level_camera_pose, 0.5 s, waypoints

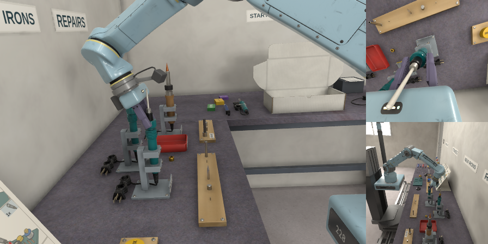R -101 206 639, 42 91 -5, -12 -1 -99, 35. Base. Camera 404, -2 31 95, 100 7 0
R475552410542591495488499401035 B500500500

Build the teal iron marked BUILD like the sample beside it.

R475552410541591493483500401027
